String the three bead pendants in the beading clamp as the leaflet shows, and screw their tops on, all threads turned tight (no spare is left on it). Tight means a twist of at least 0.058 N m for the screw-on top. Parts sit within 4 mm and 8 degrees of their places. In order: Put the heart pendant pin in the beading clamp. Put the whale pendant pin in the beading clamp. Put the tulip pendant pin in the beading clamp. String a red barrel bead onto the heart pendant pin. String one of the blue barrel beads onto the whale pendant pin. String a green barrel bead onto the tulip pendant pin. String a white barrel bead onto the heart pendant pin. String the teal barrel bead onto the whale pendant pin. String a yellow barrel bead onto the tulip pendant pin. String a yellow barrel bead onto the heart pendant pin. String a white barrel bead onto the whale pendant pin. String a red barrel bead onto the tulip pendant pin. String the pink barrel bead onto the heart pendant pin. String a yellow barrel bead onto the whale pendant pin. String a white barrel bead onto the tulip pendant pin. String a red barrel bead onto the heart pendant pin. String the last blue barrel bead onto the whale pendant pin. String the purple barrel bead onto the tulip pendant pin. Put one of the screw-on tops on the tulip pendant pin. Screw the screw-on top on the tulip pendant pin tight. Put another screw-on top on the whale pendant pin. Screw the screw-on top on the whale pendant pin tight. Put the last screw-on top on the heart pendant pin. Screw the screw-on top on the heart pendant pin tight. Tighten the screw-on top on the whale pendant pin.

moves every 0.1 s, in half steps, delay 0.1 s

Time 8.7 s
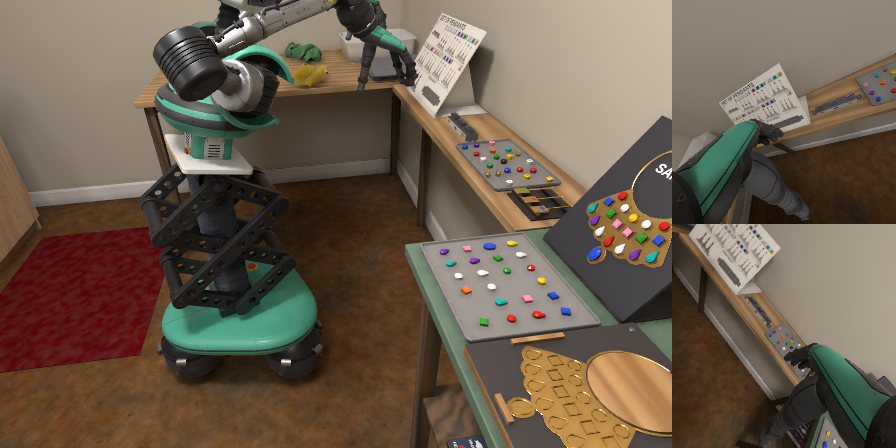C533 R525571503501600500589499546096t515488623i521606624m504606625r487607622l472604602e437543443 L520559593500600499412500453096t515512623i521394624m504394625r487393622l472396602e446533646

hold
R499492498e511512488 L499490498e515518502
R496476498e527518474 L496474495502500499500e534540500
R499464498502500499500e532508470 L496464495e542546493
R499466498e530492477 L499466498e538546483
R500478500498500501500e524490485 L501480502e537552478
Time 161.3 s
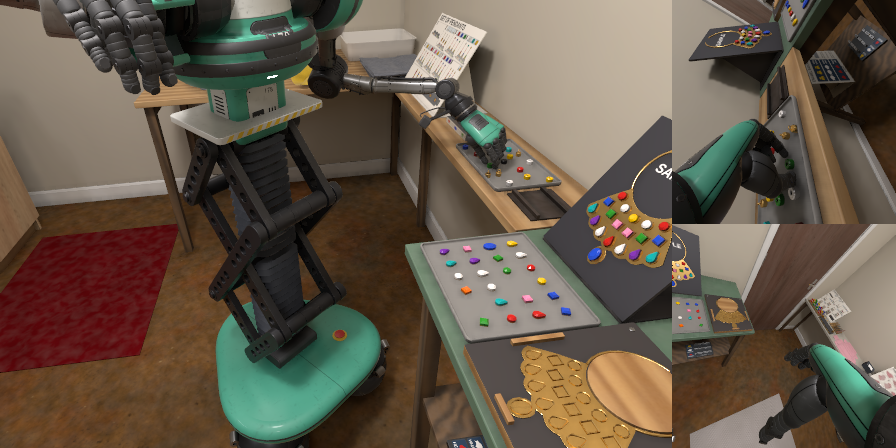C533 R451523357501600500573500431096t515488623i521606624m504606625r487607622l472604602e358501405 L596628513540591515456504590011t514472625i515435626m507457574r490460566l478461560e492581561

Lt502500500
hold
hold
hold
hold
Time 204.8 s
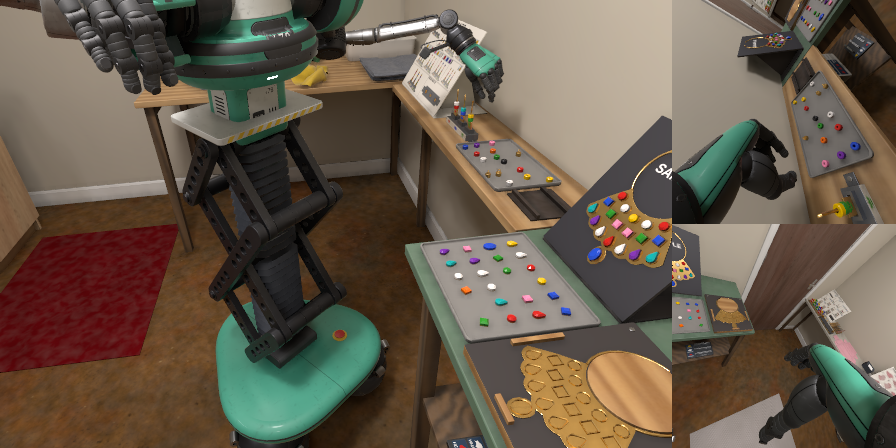C533 R451523357500600500573500431096t515488623i521606624m504606625r487607622l472604602e359502405 L602597544540591511464504593012t515472624i515435625m506457574r490460566l478460559e496561581

L526520398
L526522398
L524522397
L524522397
L524522397502500499500
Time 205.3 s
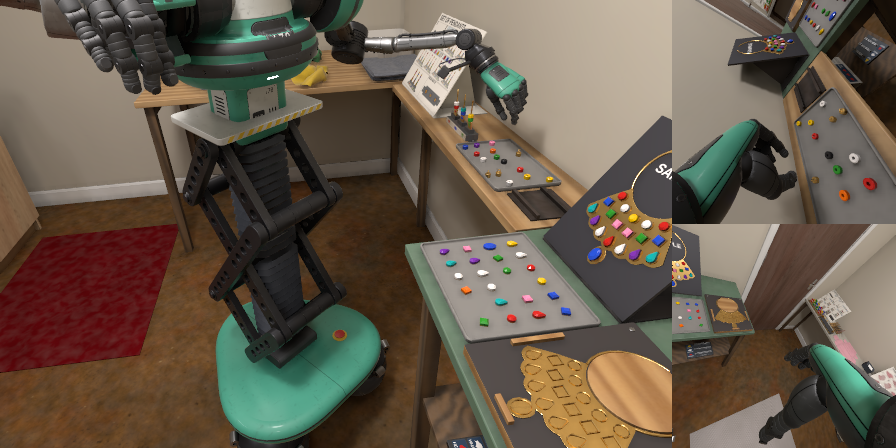C533 R451523357500600500573500431096t515488623i521606624m504606625r487607622l472604602e359502405 L609603517540591511464504593012t515472624i515435625m506457574r490460566l478460559e512564577

L524524400
L520530414
L516540433
L510552457
L504560478
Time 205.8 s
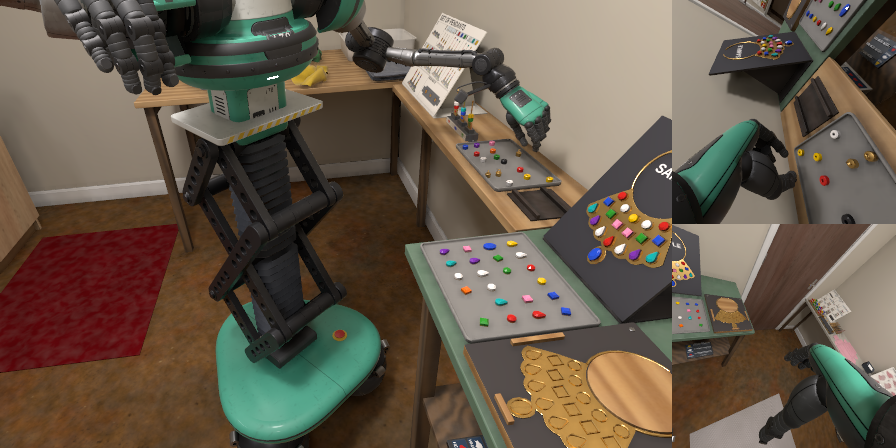C533 R451523357500600500573500431096t515488623i521606624m504606625r487607622l472604602e359502405 L614613496540591513464503593012t515472624i515435625m506457574r490460566l478460559e524568568

L501556492
L499544498
L500526500
hold
L500502500
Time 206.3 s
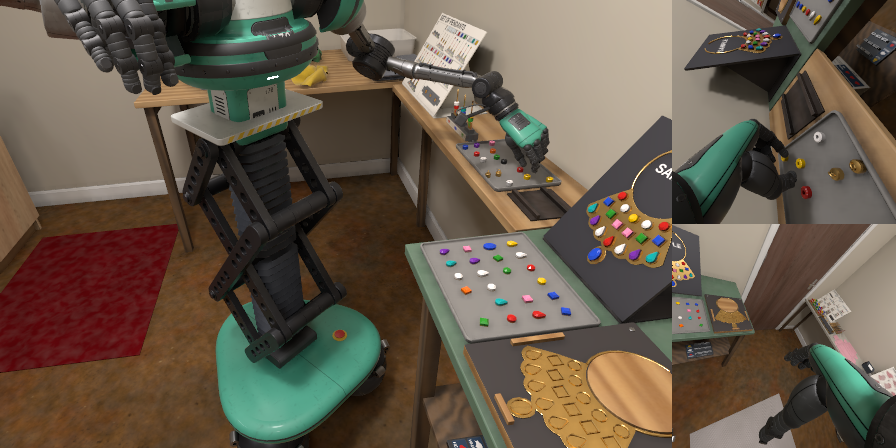C533 R451523357500600500573500431096t515488623i521606624m504606625r487607622l472604602e359502405 L615622495541590512464504593012t515472624i515435625m506457574r490460566l478460559e524571566

hold
hold
hold
hold
L500504500
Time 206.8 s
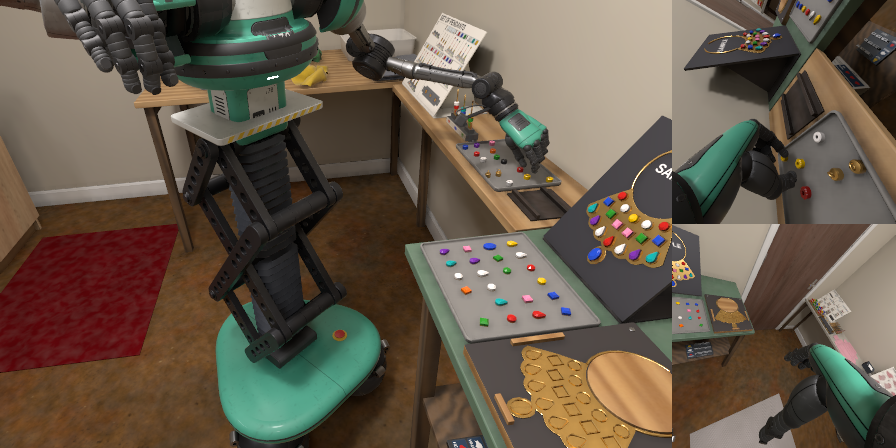C533 R451523357500600500573500431096t515488623i521606624m504606625r487607622l472604602e359502405 L615622495541591512464504593012t515472624i515435625m506457574r490460566l478460559e524571566

L500508500
L500510500
L500510500
L500510500499502498500
L500510500
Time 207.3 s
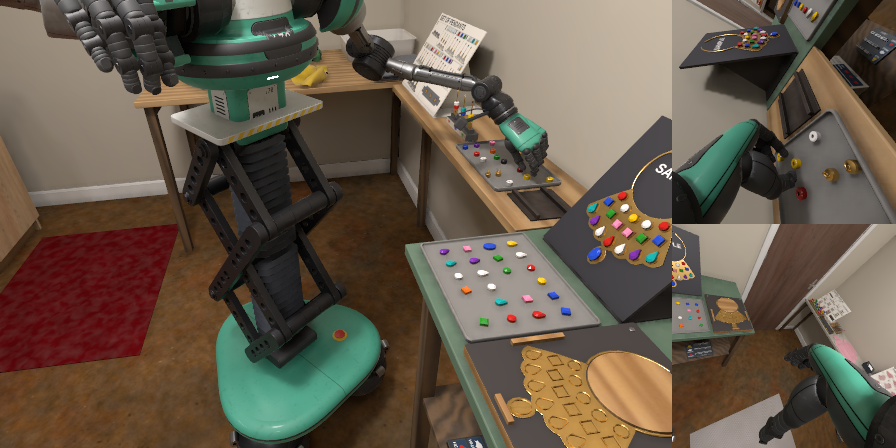C533 R451523357500600500573500431096t515488623i521606624m504606625r487607622l472604602e359502405 L615625495541590512464504593012t515472624i515435625m506457574r490460566l478460559e523572565

L500510500
L500510500
L500508500
L500508500
L500508500
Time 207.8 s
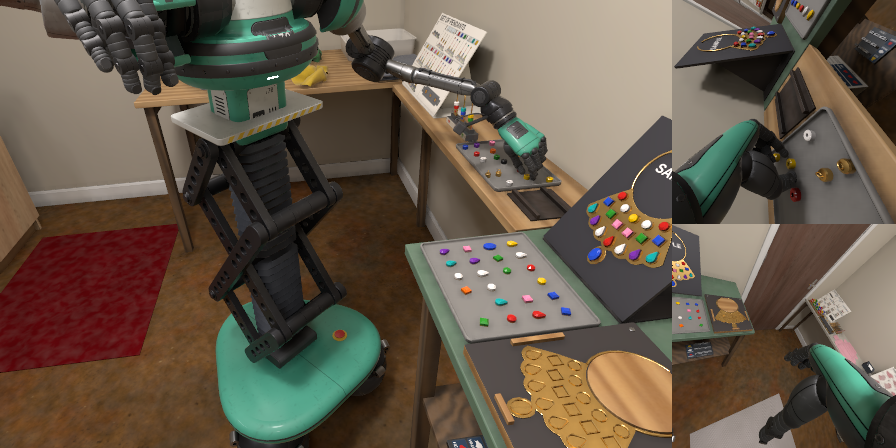C533 R451523357500600500573500431096t515488623i521606624m504606625r487607622l472604602e359502405 L615628495541590511465504593012t515472624i515435625m506457574r490460566l478460559e523572565

L500500500
hold
hold
hold
Lt501500501
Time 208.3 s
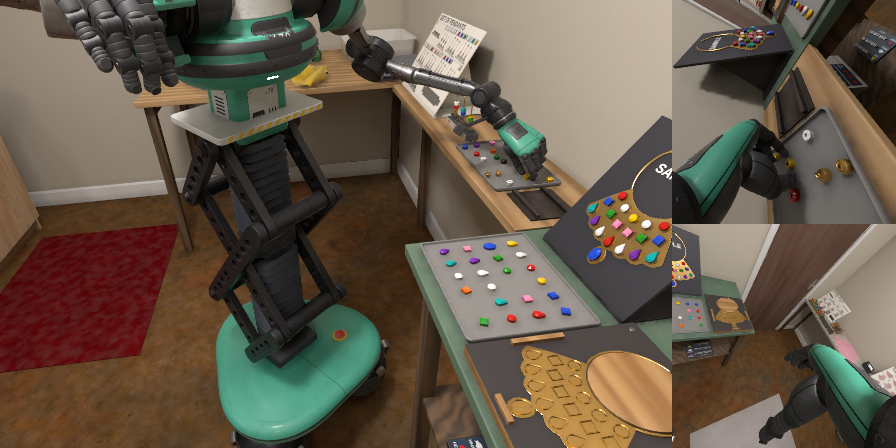C533 R451523357500600500573500431096t515488623i521606624m504606625r487607622l472604602e359502405 L615628495541590511465504593012t514472624i515435625m506457574r490460566l478460559e523572565

hold
hold
hold
L500502500500498500500t502498500
Lt501493500i500505500
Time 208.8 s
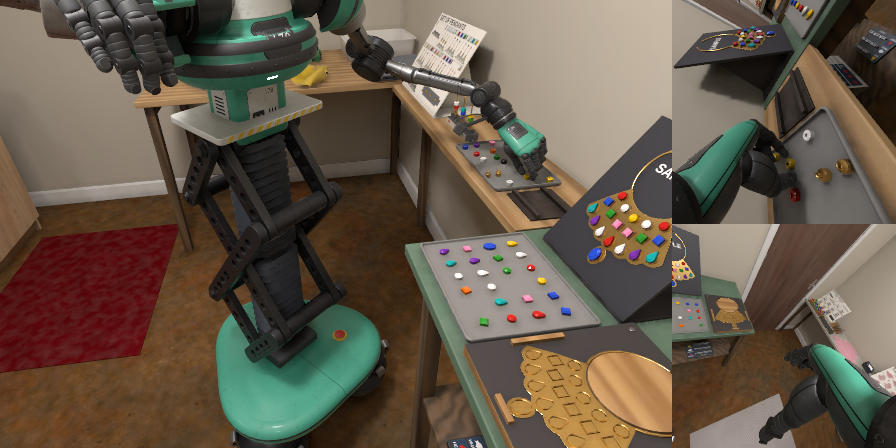C533 R451523357500600500573500431096t515488623i521606624m504606625r487607622l472604602e359502405 L615628495541590512464504593011t514472625i515435625m506457574r490460566l478460559e523572564

hold
Lt500493499i500505500
Lt501493499i501506500
Lt501495499i500504499
Li501504498m500500498r500500498l500500499
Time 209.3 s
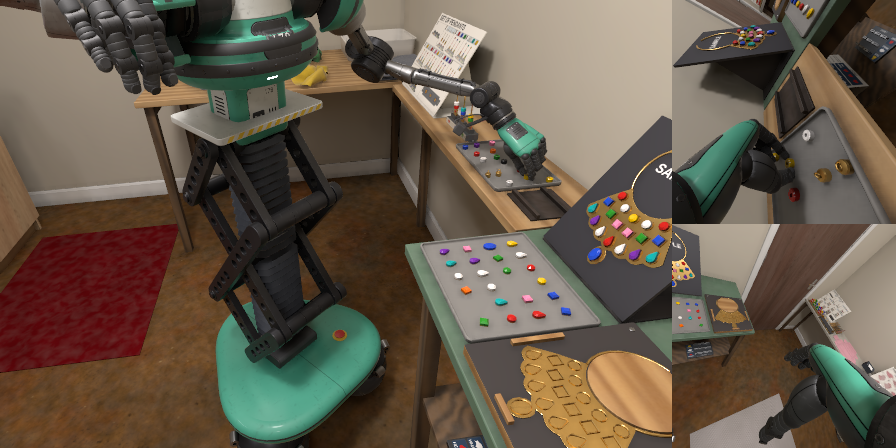C533 R451523357500600500573500431096t515488623i521606624m504606625r487607622l472604602e359502405 L614628495541590512464504593004t514467625i515439626m506457574r490460566l478460559e523572564

Lt502495498m500500497r500500497l500500498
hold
Lm500500497r500499498l501500498
hold
L500492500
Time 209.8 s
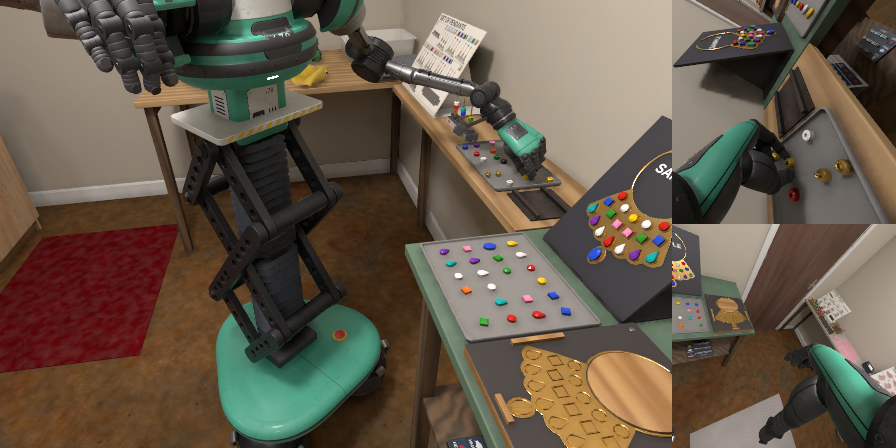C533 R451523357500600500573500431096t515488623i521606624m504606625r487607622l472604602e359502405 L614628495541590512464504593004t514466624i516439625m507456570r490459562l479460557e523572564

L500480500
L503472500
L501472502
L500478500
hold
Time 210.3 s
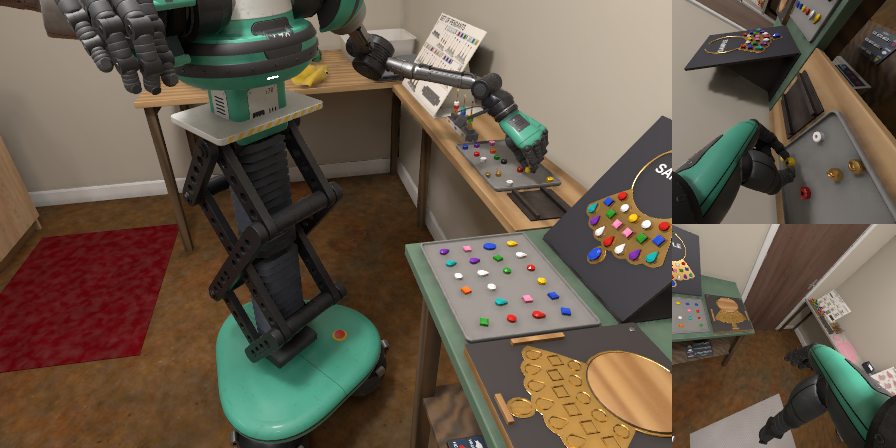C533 R451523357500600500573500431096t515488623i521606624m504606625r487607622l472604602e359502405 L615622495541590512464504593004t515466624i516439625m507456570r490459562l479460556e524571566

hold
L500498503
L496492517
L492484536
L487476561
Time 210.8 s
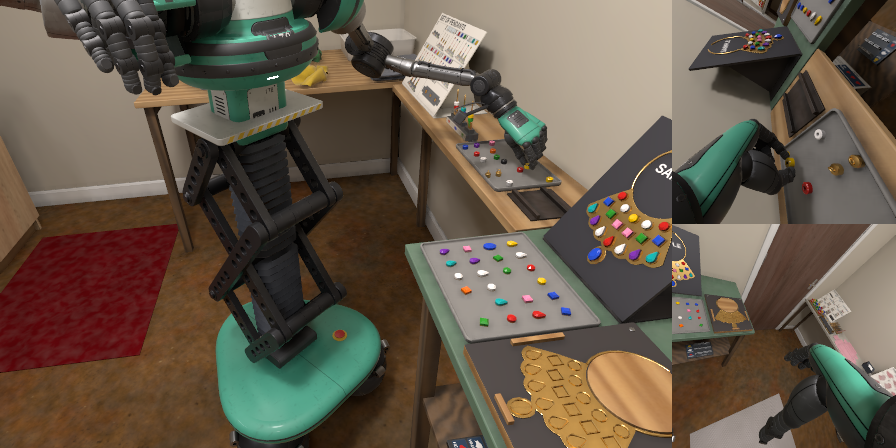C533 R451523357500600500573500431096t515488623i521606624m504606625r487607622l472604602e359502405 L614620499541590512464504593004t515466624i516439625m507456570r490459562l479460556e522569569

L483468581
L481464591501500502500e454466545
L481464594e449472539
L482464595e448472535
L482464595e447476527
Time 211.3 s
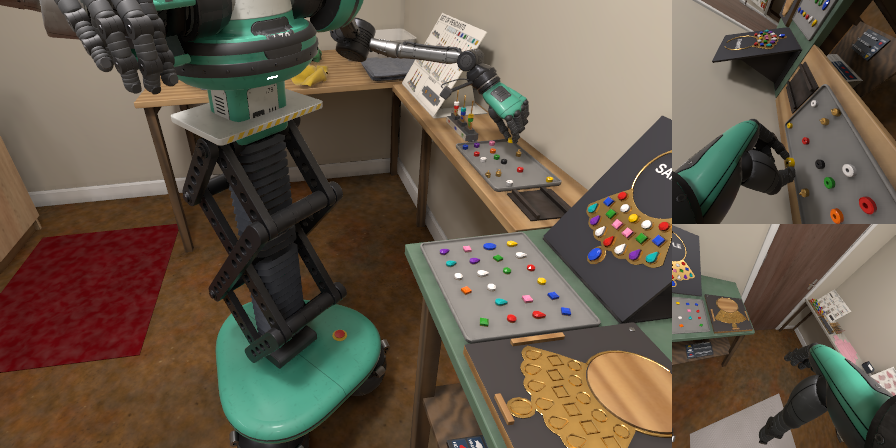C533 R451523357500600500573500431096t515488623i521606624m504606625r487607622l472604602e359502405 L608611522541590512464504593004t515466624i516439625m507456570r490459562l479460556e509560581

L482462595
L481462594e448498508
L481462594e452512497
L482464595e459510496
L482468595e468516488
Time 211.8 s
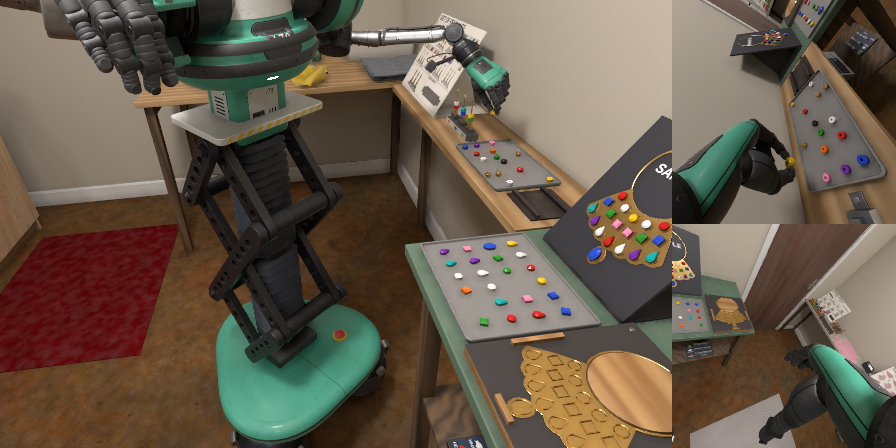C533 R451523357500600500573500431096t515488623i521606624m504606625r487607622l472604602e359502405 L603600548542590511465504593004t515466624i516439625m507456570r490459562l479460556e496560582

L481474596e474514488
L479484598t500496499r500500499l500500499
L479494601
L477498602
L479500601
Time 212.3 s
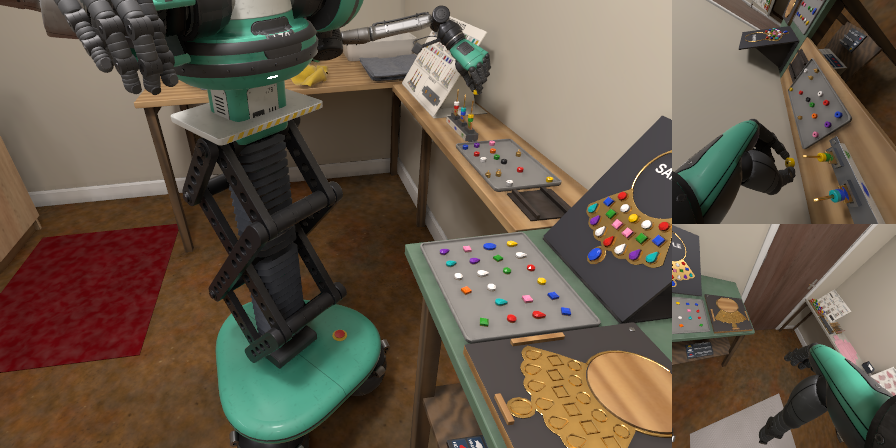C533 R451523357500600500573500431096t515488623i521606624m504606625r487607622l472604602e359501405 L597596574541590511465504594004t515466624i516439625m507456570r490459561l479460556e490560581

L479502598
L481502591
L487504567
L494506539
L497506518
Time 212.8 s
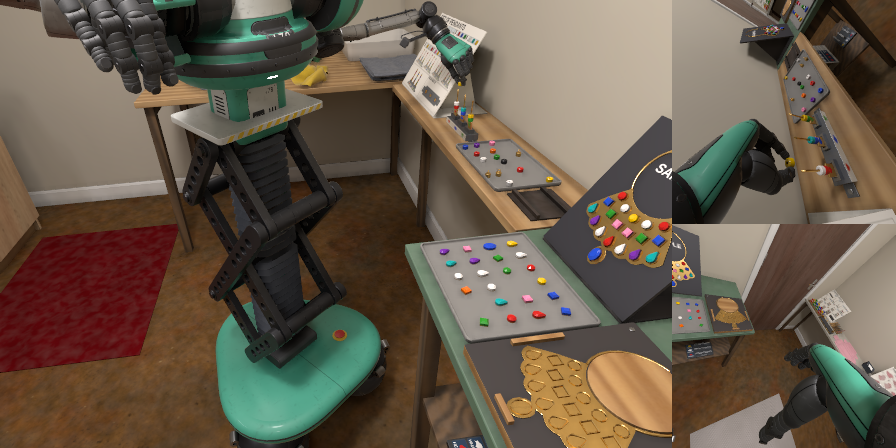C533 R451523357500600500573500431096t515488623i521606624m504606625r487607622l472604602e359501405 L593597594541590511465505594004t515466624i516439625m507456570r490459561l479460556e491559582

L498502507
L500500503
hold
hold
hold
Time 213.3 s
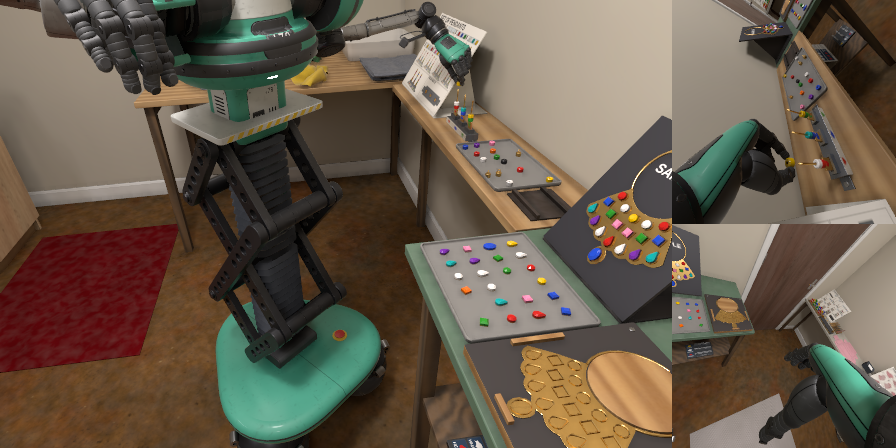C533 R451523357500600500573500431096t515488623i521606624m504606625r487607622l472604602e359501405 L593597596541590511465504593004t515466624i516439625m507456570r490459561l479460556e491559583

hold
hold
hold
L498510501
L497520503
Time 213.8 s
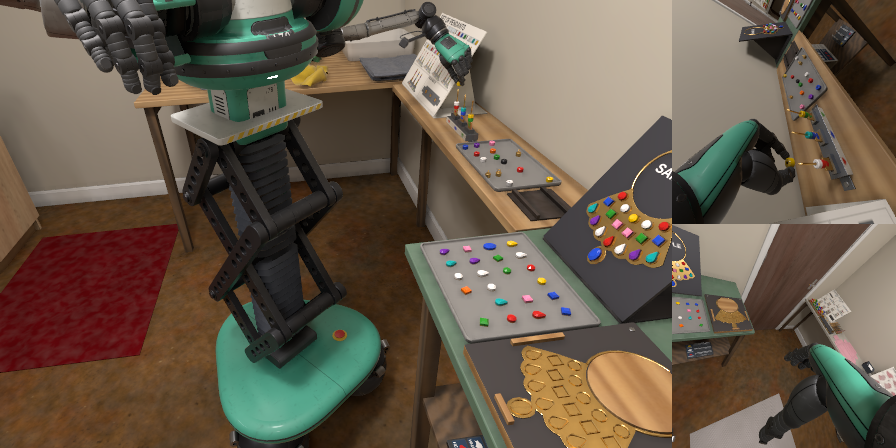C533 R451523357500600500573500431096t515488623i521606624m504606625r487607622l472604602e359501405 L593598596541590512465504593004t515466624i516439625m507456570r490459561l479460556e491559582

L497520503
L498512501
L500506500
hold
hold
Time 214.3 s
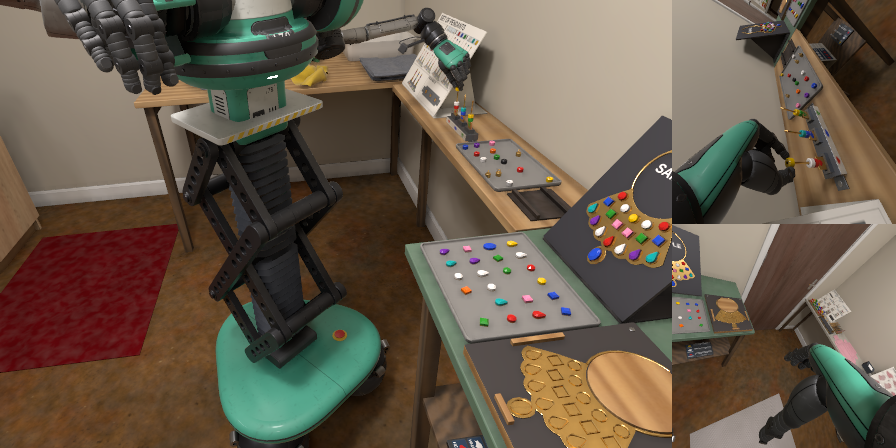C533 R451523357500600500573500431096t515488623i521606624m504606625r487607622l472604602e359501405 L592602596541590512465504593004t515466624i516439625m507456570r490459561l479460556e491560582

hold
hold
L500512500
L502526499
L502534499
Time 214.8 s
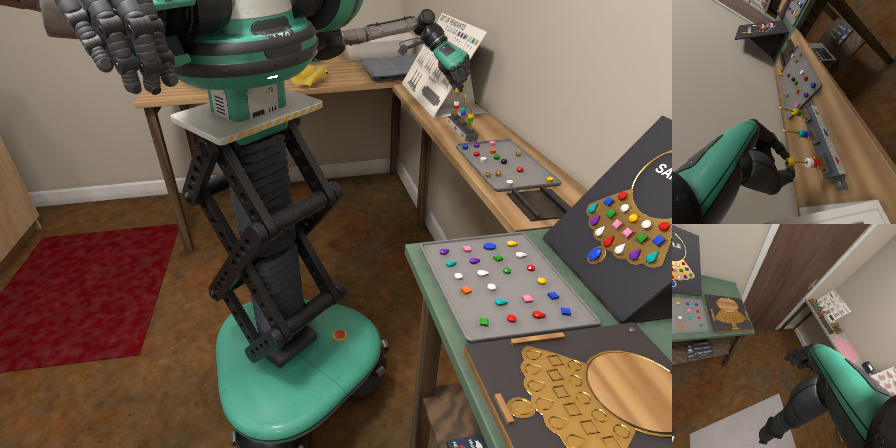C533 R451523357500600500573500431096t515488623i521606624m504606625r487607622l472604602e359501405 L593604596541590511465504593004t515466624i516439625m507456570r490459561l479460556e492561581

L500534500
L500526500
L500516500t500497500
Lt500499500i500501500e501496504
Lt500501500i500499500
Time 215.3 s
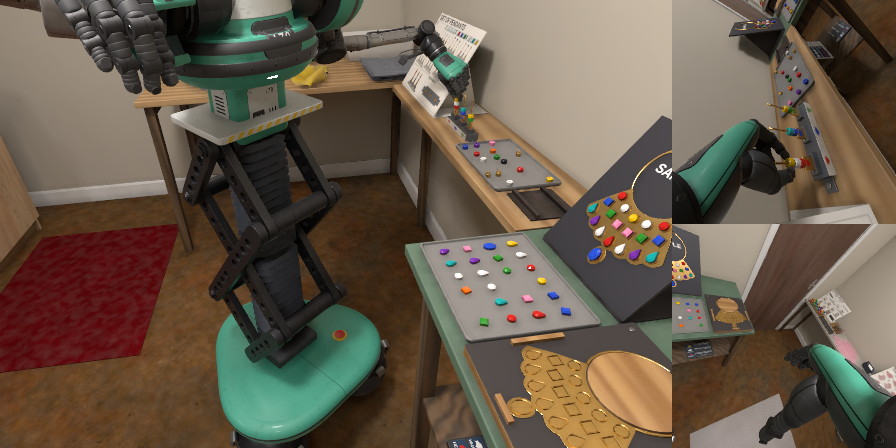C533 R451523357500600500573500431096t515488623i521606624m504606625r487607622l472604602e359501405 L593610596541590511465504593004t515467625i516439625m507456570r490459561l479460556e492562580

Li500498500
Lt500502500i500498500
Lt500502500i500497500
Lt500503500
L500500500t500503500m500500502r500500502l500500502
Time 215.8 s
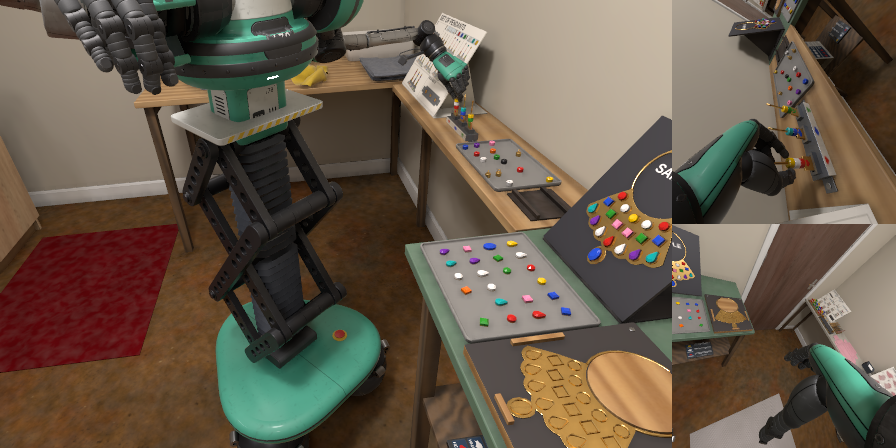C533 R451523357500600500573500431096t515488623i521606624m504606625r487607622l472604602e359502405 L593610596541590511465504593009t514469625i516436625m507456570r490459561l479460556e492562580

Li499499500l500501502
Lm500501503r500501503l501501503
L500496500m500500502r500500502l500500502
L500478500t501501500m500500502r500500502
L500458500m500499502r500500502l500500501
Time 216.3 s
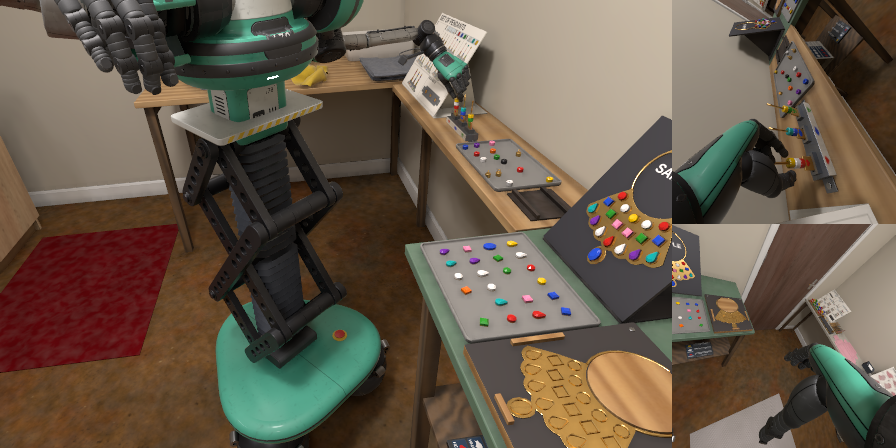C533 R451523357500600500573500431096t515488623i521606624m504606625r487607622l472604602e359502405 L593608596541590512465504593011t514471625i515434625m507457573r490460565l478461559e492562581

L500440494
L500434482
L502456448
L502482414497498500500
L502496395
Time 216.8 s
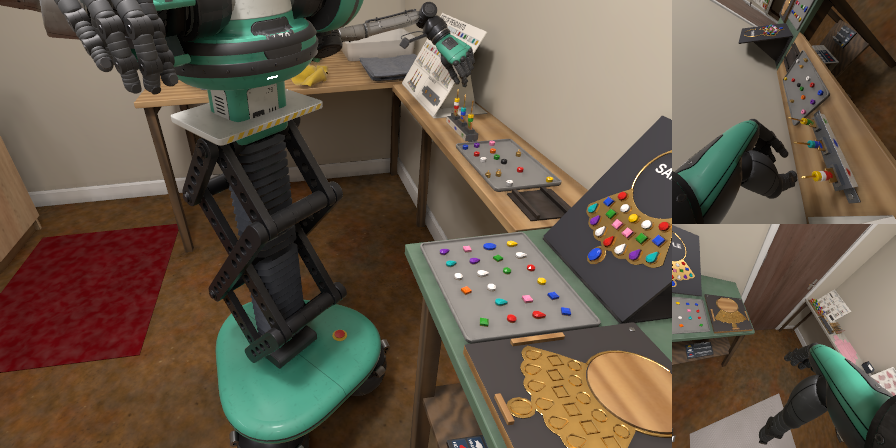C533 R451523357500600500573500431096t515488623i521606624m504606625r487607622l472604602e359502405 L593596585541590512464504593012t515472625i515434625m507456574r490460566l478461559e488560581

L502498392500498500500e478506493
L503500391500498500500
L502504392
L502516395497498500500
L503530400497496500500
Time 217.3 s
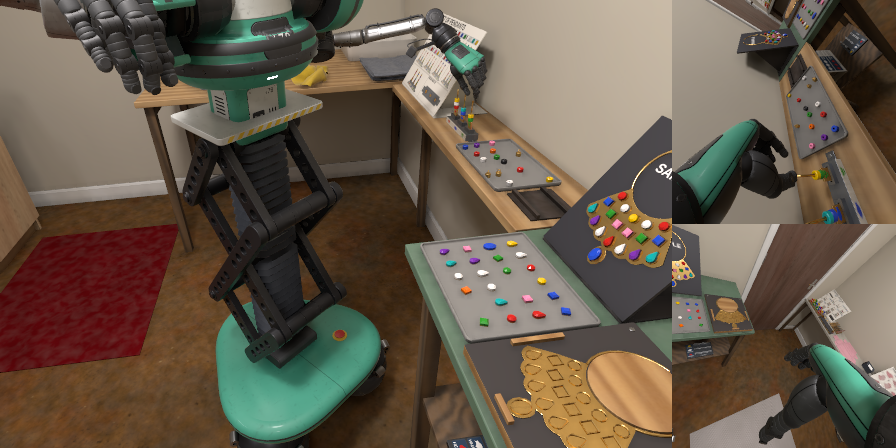C533 R451523357500600500573500431096t515488623i521606624m504606625r487607622l472604602e359502405 L593598556540591513462504592012t515472625i515434625m507456574r490460566l478461559e485563579

L503540402499496498500
L501546404500496500500
L501548404500496500500
L501548406
L501552422499498498500
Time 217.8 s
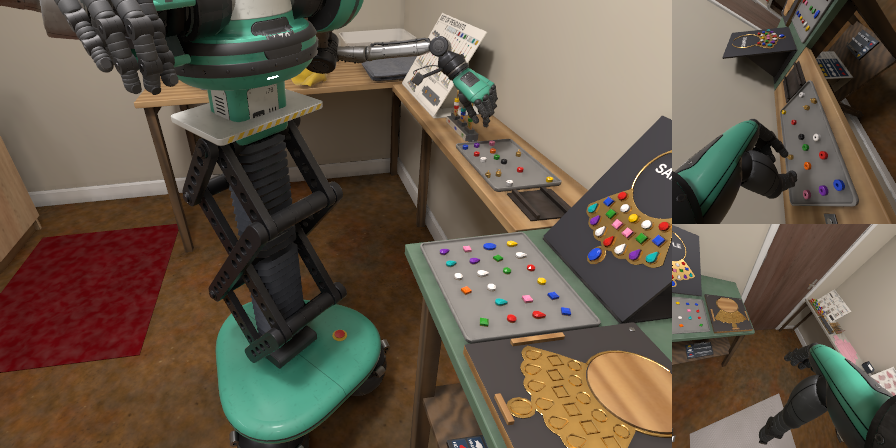C533 R451523357500600500573500431096t515488623i521606624m504606625r487607622l472604602e359502405 L594611530540591514458504591012t515472625i515434625m507456574r490460566l478461559e489570574

L501556441
L500548466
L499536487
L500520497
L499508498
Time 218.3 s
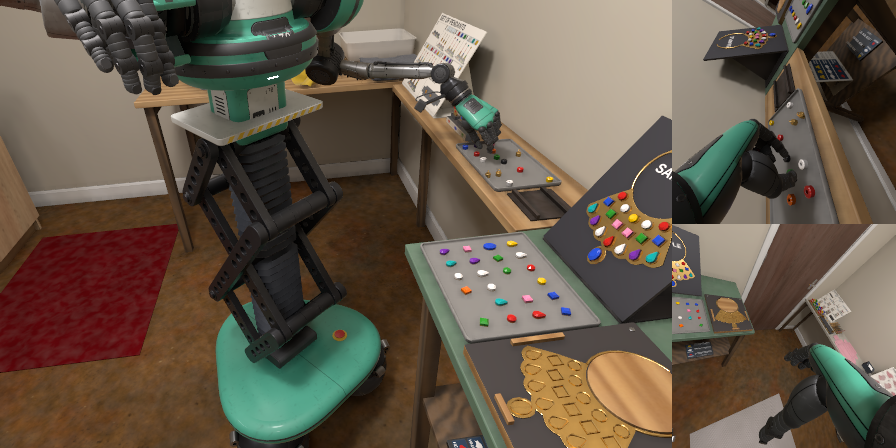C533 R451523357500600500573500431096t515488623i521606624m504606625r487607622l472604602e359502405 L595622522540591514457505590012t515472625i515434625m507456574r490460566l478461559e490574570

hold
L498500501500498500500
hold
L500500500500500500500
hold
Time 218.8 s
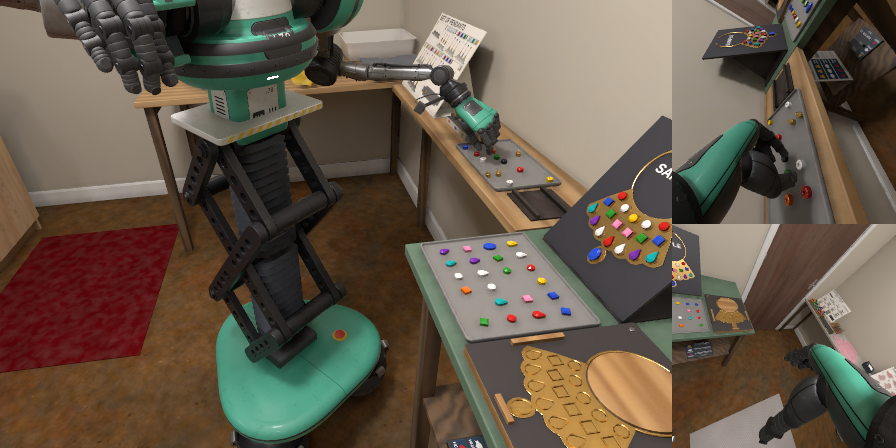C533 R451523357500600500573500431096t515488623i521606624m504606625r487607622l472604602e359502405 L594622521540591514457505590012t515472625i515434625m507456574r490460566l478461559e490575569

hold
hold
L501504502
L501508502
L500510500
